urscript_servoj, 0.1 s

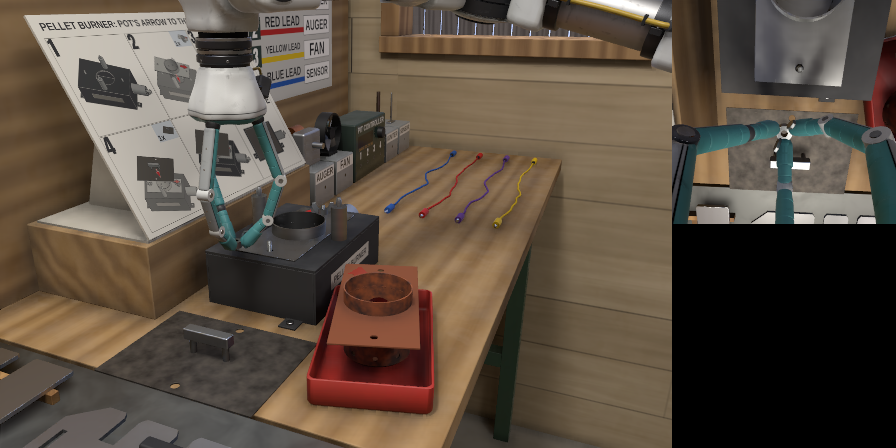R joints 111 7 -96 84 106 -88 -83, 611 100 972, 0 0 -100, -93 36 0, 9, tips 0 -11 198, 10 6 198, -8 6 197. Torso joints 280. Base. Camera 168 625 1236, 47 -81 -34, -87 -50 0
servoj([1.9417, 0.1298, -1.6763, 1.4667, 1.8417, -1.5272, -1.4520])
rq_move(241)
set_thumb([0.000, -0.011, 0.198])
set_index([0.010, 0.006, 0.198])
set_middle([-0.008, 0.006, 0.197])
set_torso([0.280])
set_base([0.000, 0.000, 0.0000])

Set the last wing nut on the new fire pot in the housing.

servoj([1.9625, 0.2517, -1.6569, 1.5716, 1.8562, -1.5606, -1.6332])
rq_move(255)
set_thumb([0.000, 0.000, 0.194])
set_index([-0.005, -0.006, 0.191])
set_middle([0.005, -0.002, 0.192])
set_torso([0.279])
set_base([0.000, 0.000, -0.0002])
